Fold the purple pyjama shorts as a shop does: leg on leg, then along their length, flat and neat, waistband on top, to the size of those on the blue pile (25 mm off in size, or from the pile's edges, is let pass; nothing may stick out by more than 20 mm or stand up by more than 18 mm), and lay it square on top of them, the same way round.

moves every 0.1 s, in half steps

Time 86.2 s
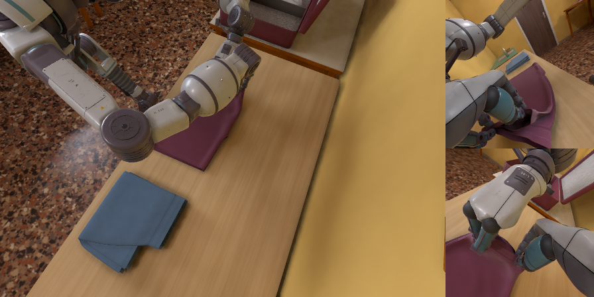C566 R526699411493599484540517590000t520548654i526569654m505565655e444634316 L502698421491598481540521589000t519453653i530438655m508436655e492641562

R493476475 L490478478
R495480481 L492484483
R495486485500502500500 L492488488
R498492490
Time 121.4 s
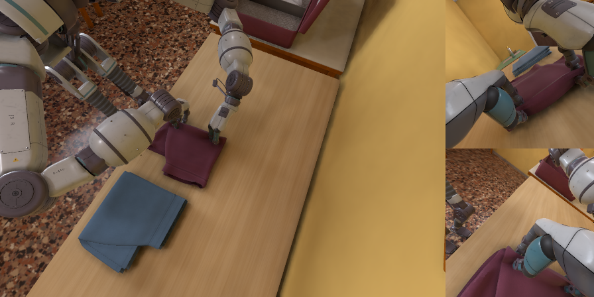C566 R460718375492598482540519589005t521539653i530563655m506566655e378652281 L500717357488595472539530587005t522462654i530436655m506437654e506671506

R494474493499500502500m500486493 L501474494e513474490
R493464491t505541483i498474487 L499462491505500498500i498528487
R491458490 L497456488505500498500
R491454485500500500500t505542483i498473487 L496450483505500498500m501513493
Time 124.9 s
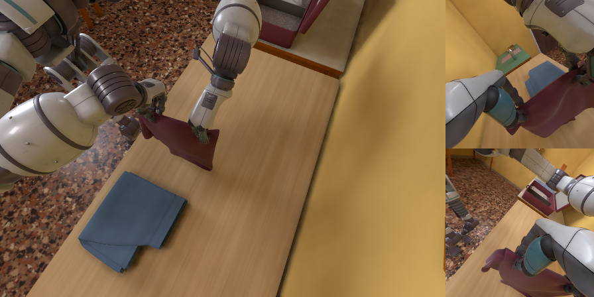C566 R450655349497600491540509591004t521538654i530562655m509564656e351626275 L490655332496600491540510591004t522462654i530436655m503439654e515628470

R508440492502490501500 L514440508503488499500
R509450493502486501500 L516450513503484499500
R511464489500482500500 L520460515501482498500
R514474487500480500500 L523474516500480500500
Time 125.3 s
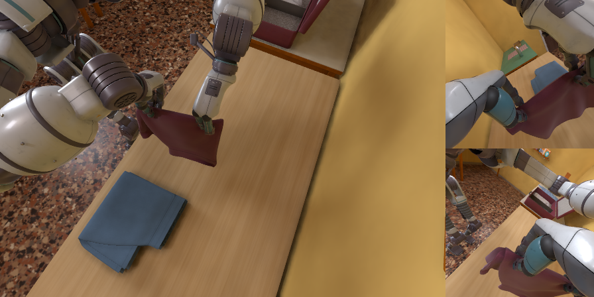C566 R452646347498600492530508595004t521538654i530562655m509564656e356624275 L493646334498600492529509595004t522462654i530436655m503439654e515620472

R519482486499476502500 L529482519500478500500
R524484484499472502500 L534486523500474500500
R529488482500470500500 L535488526500470500500e504472543
R532490481500468500500 L538490527498468499500
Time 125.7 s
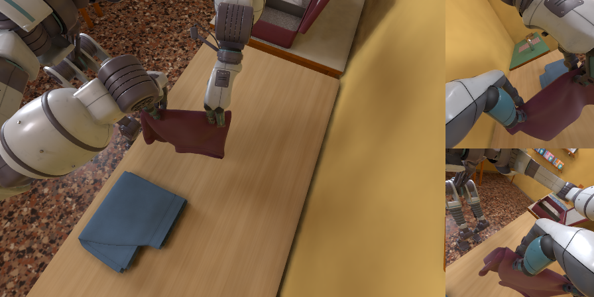C566 R458643343499600492511508599004t522538654i530562655m509564655e365624275 L500643339499600492511508599004t522462654i530436655m503439654e516616478

R535492480497468501500 L539490525498468499500
R537494479497470501500e560498508 L537494525500470500500
R540496478498472499500e553494509 L537496520500472500500
R540498478500474500500 L537498516501474498500
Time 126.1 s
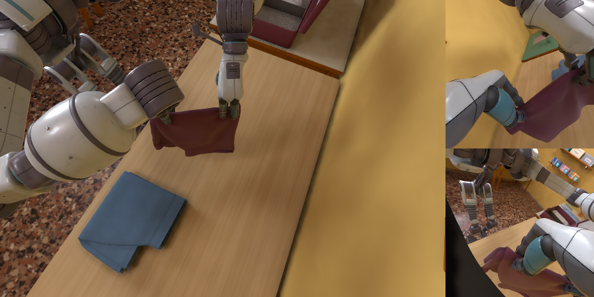C566 R465642339501600492490508599004t523538654i530562655m509563655e376624277 L508642343500600491490509599004t521461654i530436655m503438654e516613485

R537498479499476502500 L534496512501476498500
R540502478497478501500 L534502512501478498500
R542500477498478499500 L537498509498478499500
R544500478498478499500 L538498507500478500500
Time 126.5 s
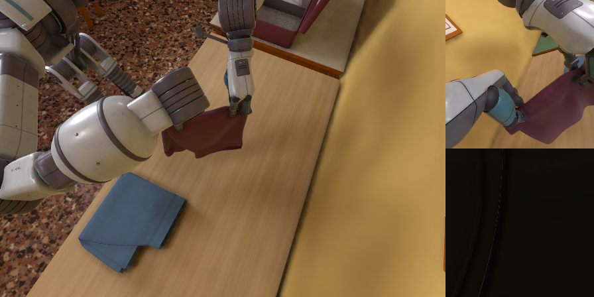C566 R473642334502600493475507596004t523538654i530562655m509563655e386625279 L515642345502600491475509596004t521461654i530436655m503438654e516611488

R546500478497480501500 L538500507500478500500
R549498477498480499500e556492517 L537500505501480498500
R549498477498480499500e549484517 L539500506501480498500e499488502
R549498477498480499500e545472517 L538498503501482498500e498486499
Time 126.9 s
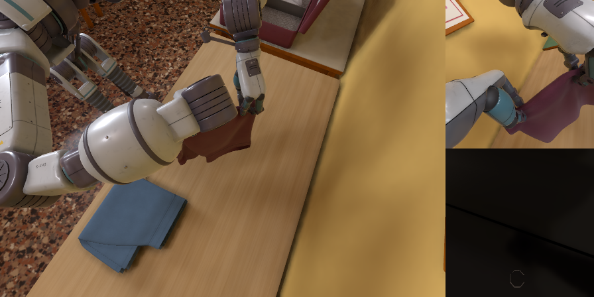C566 R483643330503600493461508592004t524538654i530562655m509563655e397624282 L523643346503600493461508592004t520461654i530436655m503438655e516610488

R551496476498482499500e544460519 L541494500499482497500e498486499
R551500478498484499500e542458520 L539500499498482499500e502496496
R549500477498486499500t503544482e540458519 L540502497500484500500e499496493
R546498478498486499500e537460520 L536498496500486500500
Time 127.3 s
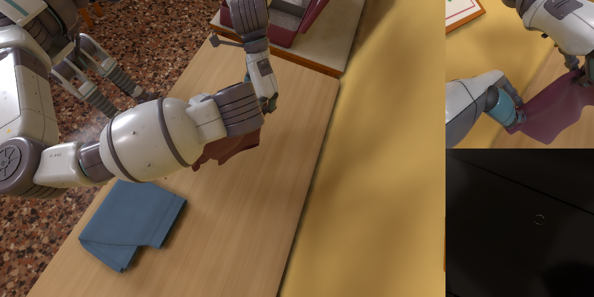C566 R494642325504600494451507587004t524538654i530562655m509563655e405617286 L531642346504600493451508587004t520462654i530437655m503438655e516608488

R538498481498490499500e532458518 L530498495501490498500
R530500486496492498500e520464515 L523498497501492498500e500498496
R522498490496494498500e515470511 L519500497501494498500e499500493
R514494493e509476508 L512492497498496499500e499494497
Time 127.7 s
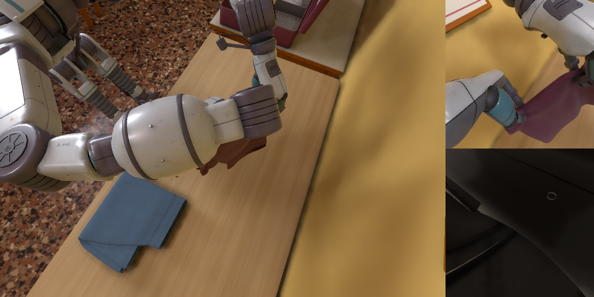C566 R500642322504600493446508584004t524538655i530563655m509563655e411609290 L536642345505600493446509584004t520462654i530437655m503438655e516607486

Re503492503 Le501502498
R501500498
hold
hold
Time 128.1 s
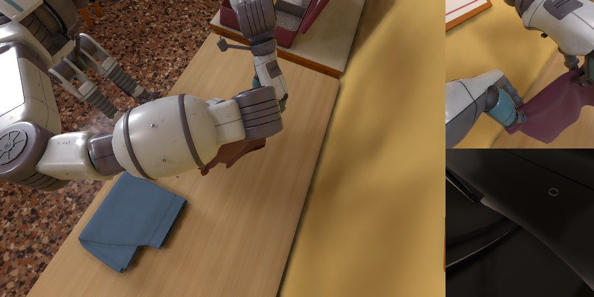C566 R500642322504600493446509584004t524538655i530563655m509563655e411608290 L536642345505600493446509584004t520462654i530437655m503438655e516608486

hold
hold
B499498501
B498496502
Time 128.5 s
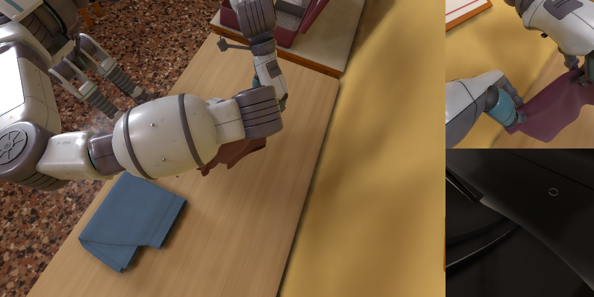C566 R500642322504600492446509584004t524538655i530563655m509563655e411608290 L536642345505600492446509584004t520462654i530437655m503438655e516608486

B498493503
B497491503
B496490504
B495488505
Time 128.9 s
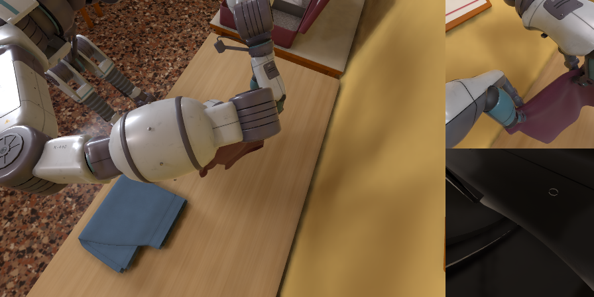C566 R499642320504600493445509583004t524538655i530563655m509563655e410608288 L534642344505600493445509583004t520462654i530437655m503438655e513608485

B495486506
R499498502 B495484507
B494482507
B493480508
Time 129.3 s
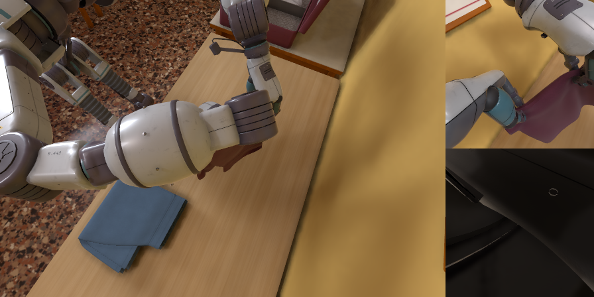C566 R497642318505600492444509582004t524538655i530563655m509563655e409608284 L532642342505600493444509582004t520462654i530437655m503438655e508608483

B492479509
B492477510
B491475510
B491473511
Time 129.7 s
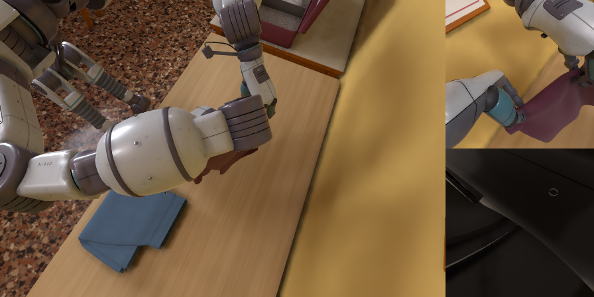C566 R493642315505600493442509581004t525538655i530563655m509563655e406608278 L528642340505600493441509580004t519462654i530437655m503438655e500608480

B490472511
B490471512
B489469513
B489468514
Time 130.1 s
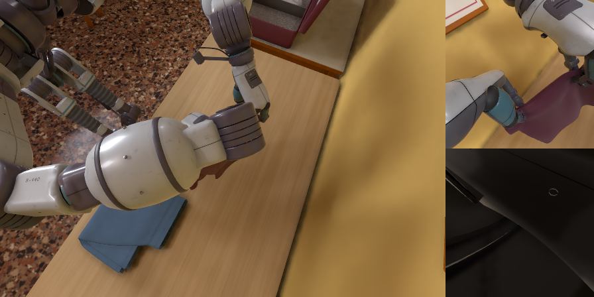C566 R489642310505600493439509579004t525538655i530563655m509563655e404608271 L523642336505600493439509578004t519462654i530437655m503438655e491608475

B488466514
B487465514
B487463515
B487463515
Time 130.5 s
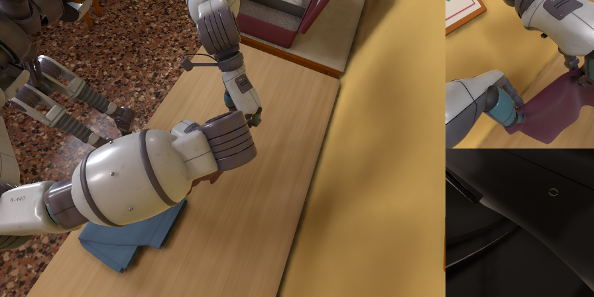C566 R484642304505600493436509576004t525539655i530563655m509563655e401608262 L517642332506600493435509576004t519462654i530437655m503438655e479608470

B487462516
B486461516
B486459517
B486458517
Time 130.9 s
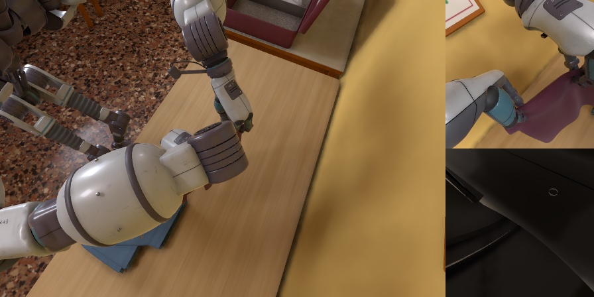C566 R480642298506600493432509573004t525539655i530563655m509563655e398608252 L511642327506600493432509573004t519462654i530437655m503438655e467608463

B486458517
B485458517
B485457518
B485456519
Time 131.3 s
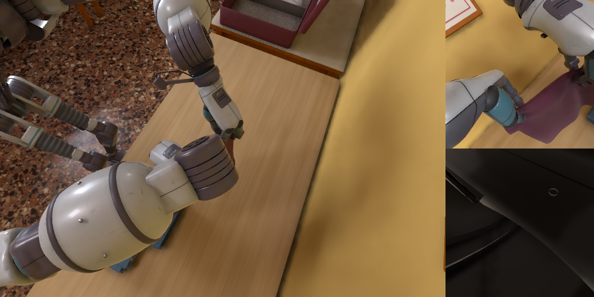C566 R475642291506600494429509570004t525539655i530563655m509562655e395608241 L504642321506600494428509569004t519462654i530437655m503438655e454608455

B485456519
B484456518
B484456518
B484456518
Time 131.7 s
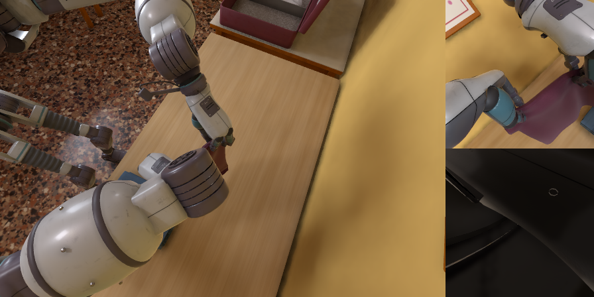C566 R470642283506600494425509566004t525539655i530563655m509562655e393608229 L498642315507600494425509565004t519462654i530437655m503438655e441608446

B485455518
B485455518
B485456518
B485456518
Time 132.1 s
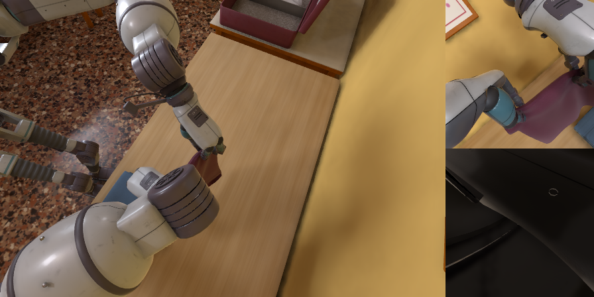C566 R466642275507600494422509562004t525539655i530563655m509562655e392608217 L492642308507600494422509562004t519462654i530437655m503438655e428608436

B485456518
B485457518
B485458518
B485458517
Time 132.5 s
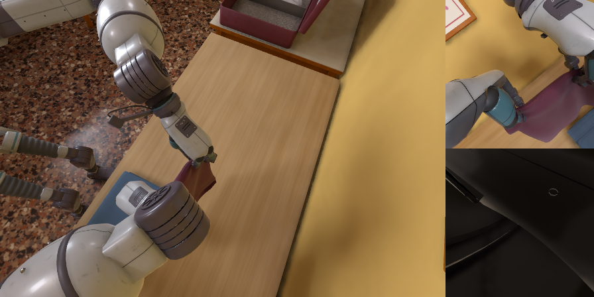C566 R462642267507600495419509558003t525539655i530563655m509562655e391608206 L487642302507600495419509558004t519462654i530437655m503438655e417608426

B485458517
B486459517
B486461517
B487462516
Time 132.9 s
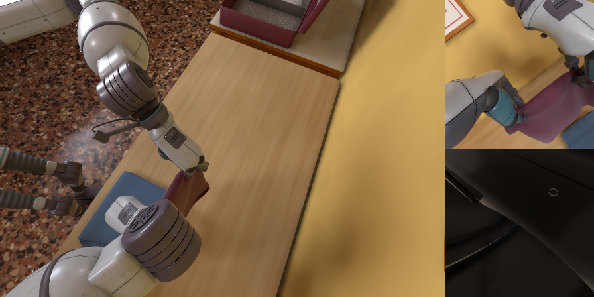C566 R459642259507600495416509554003t526539655i530563655m509562655e391608195 L482642295507600495416509554004t519462654i530437655m503438655e406608416

B487462515
B487463515
B487465515
B488466514
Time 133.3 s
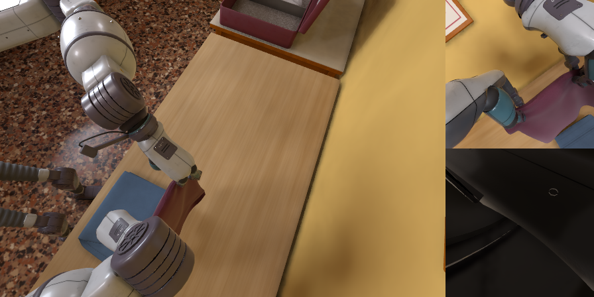C566 R456642252507600495414509550003t526539655i530563655m509562655e391608185 L478642289508600496414509550004t519462654i530437655m503438655e397608407

B489467513
B489468513
L502500501 B490470512
B490472512
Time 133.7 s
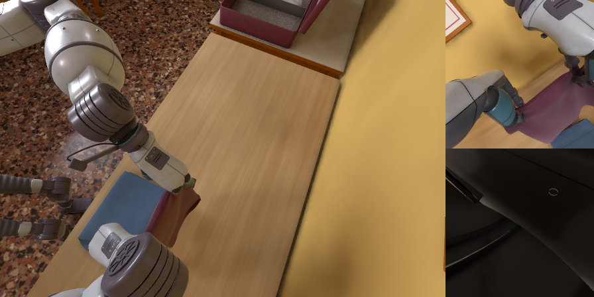C566 R454642246508600496412509547003t526539655i530563655m509562655e392608176 L475642284508600496412509547004t519462654i530437655m503438655e389608398

B491474511
B491475511
B491476510
B492478509
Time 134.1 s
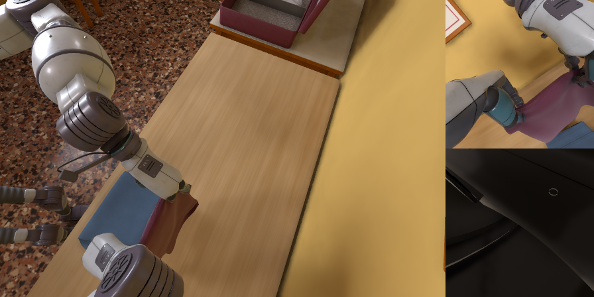C566 R453642242508600496411509545003t526539655i530563655m509562655e393608169 L472642280508600496411509544004t518462654i530437655m503438655e383608391

B493480508
B494482507
B494484507
B495486506
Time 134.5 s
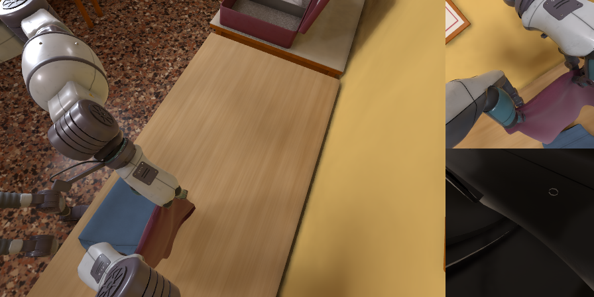C566 R452642238508600496410509543003t526539655i530563655m509562655e393608164 L470642276508600496410509542004t518462654i530437655m503438655e379608386

B495488505
B496489504
B497491503
B498493503
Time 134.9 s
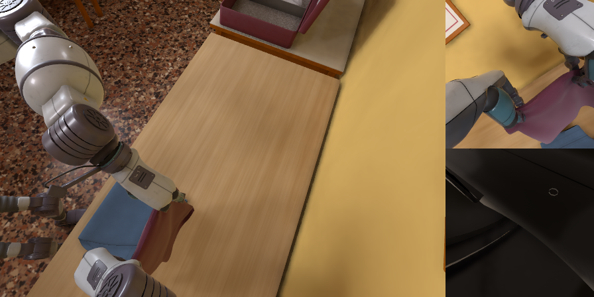C566 R452642235508600496410509542003t526539655i530563655m509562655e394608161 L469642274508600496409509542004t518462654i530437655m503438655e377608382

B498496502
hold
hold
hold
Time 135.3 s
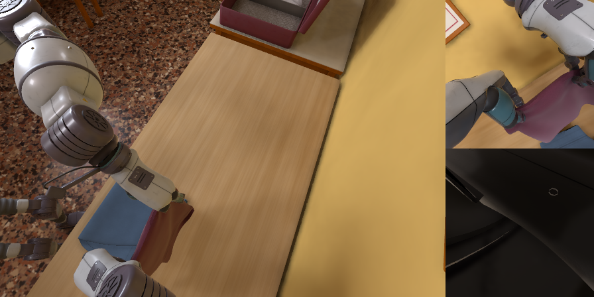C566 R451642236508600496409509542003t526539655i530563655m509562655e394608161 L469642274508600496409509541004t518462654i530437655m503438655e376608382

hold
hold
hold
hold
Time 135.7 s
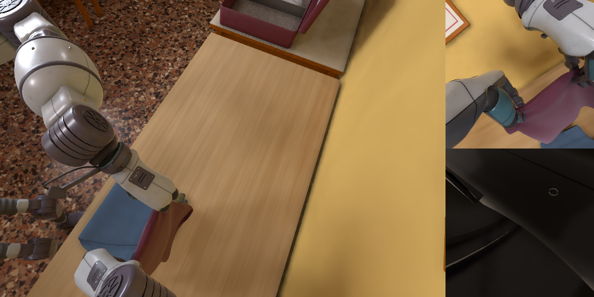C566 R451642235508600496409509542003t526539655i530563655m509562655e394608161 L469642274508600496409509541004t518462654i530437655m503438655e376608382

hold
hold
hold
hold
